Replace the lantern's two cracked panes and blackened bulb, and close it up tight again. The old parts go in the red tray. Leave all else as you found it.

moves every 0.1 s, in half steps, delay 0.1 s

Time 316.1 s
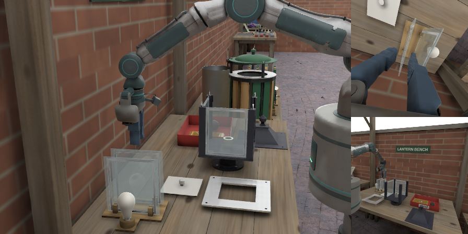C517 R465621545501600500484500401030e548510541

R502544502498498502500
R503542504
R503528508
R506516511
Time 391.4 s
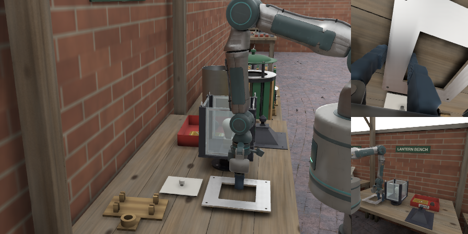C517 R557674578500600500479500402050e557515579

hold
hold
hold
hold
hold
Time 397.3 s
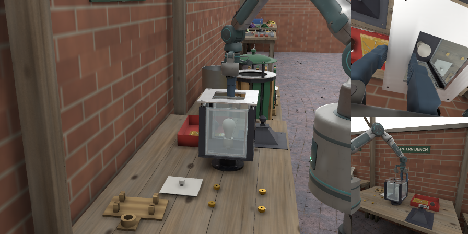C517 R556604650500600500478500403049e600476593

R501506498
R501506498
R501506498
R501506498
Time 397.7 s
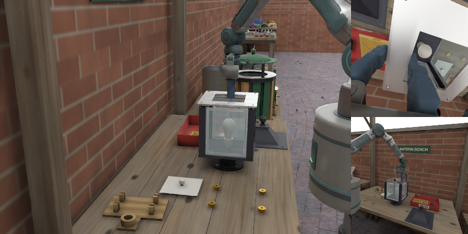C517 R556606650500600500478500403049e599477594

R501506498
R501506498
R501506498
R501494498
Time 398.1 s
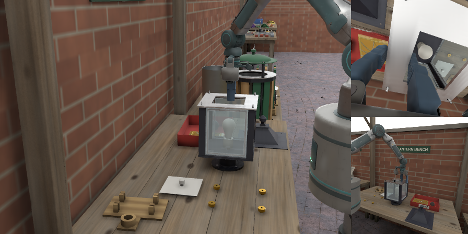C517 R556608650500600500478500403049e599478594

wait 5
R501494498498500500514
R501498498500500500500
hold
hold
hold
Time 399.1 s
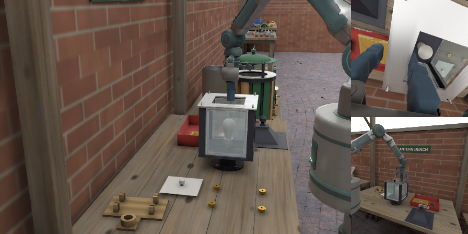C517 R556608650500600500478500403064e598478594

R501498496
R500498492
R500496490
hold
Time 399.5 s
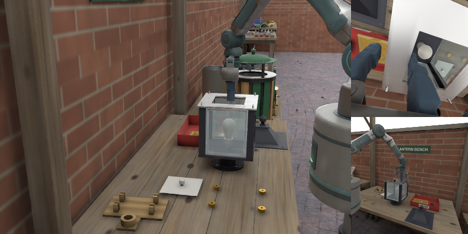C517 R556608649500600500478500403064e598478594

hold
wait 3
R503498495
hold
hold
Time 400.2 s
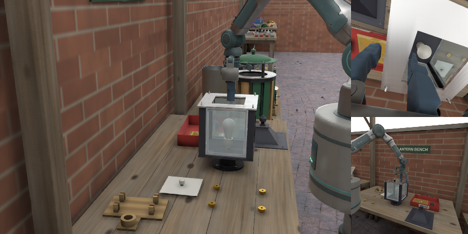C517 R556608648500600500478500403064e598478594

hold
R501476496
R501452496500500500471
R501420496
R498402492500498500500
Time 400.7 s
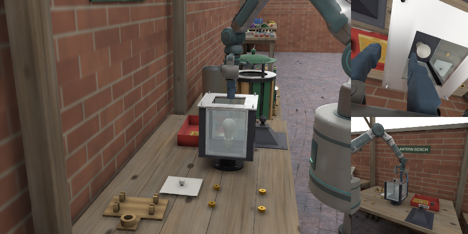C517 R556603648500600500478500403064e601473591

R492394483500494500500
R481404472500492500500
R462434455500490500500
R443466440500486500500
